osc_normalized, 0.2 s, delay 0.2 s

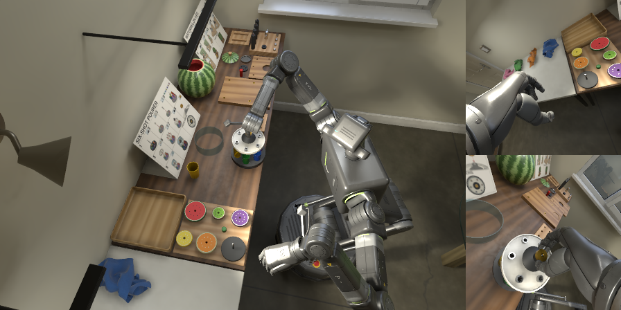R 418 -269 186, 0 0 -100, -18 -98 0, 23, tips 15 28 124, 24 66 125, 6 66 125, -10 43 56, -22 42 51. L 435 351 319, 0 0 -100, -100 0 0, 33, tips 15 -13 125, 15 -80 126, 6 -43 74, -10 -41 66, -22 -39 59. Base. Camera 567 596 1314, -5 -55 -83, -99 13 -3

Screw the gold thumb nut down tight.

[0.000, 0.000, 0.000, -0.001, 0.000, 0.026, 0.82, -0.006, -0.027, 0.004, 0.006, 0.019, 0.003, 0.000, 0.013, 0.003, 0.000, 0.000, 0.000, 0.000, 0.000, 0.000, 0.000, 0.000, 0.000, 0.000, 0.000, 0.000, 0.30, 0.000, 0.000, 0.000, 0.000, 0.000, 0.000, 0.000, 0.000, 0.000, 0.000, 0.000, 0.000, 0.000, 0.000, 0.000, 0.000, 0.000, 0.000]
